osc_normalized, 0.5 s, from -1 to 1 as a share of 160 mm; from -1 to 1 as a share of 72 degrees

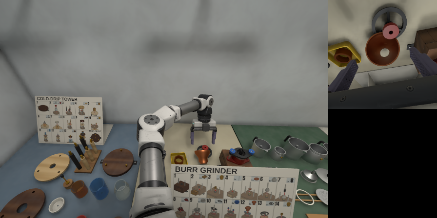R 776 -171 883, -39 -3 -92, 9 -100 0, 102. Base. Camera 257 6 1483, 80 5 -60, 6 -100 0

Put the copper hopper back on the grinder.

[-0.121, -0.010, -0.264, 0.000, 0.000, 0.000, -0.86, 0.000, 0.000, 0.000]
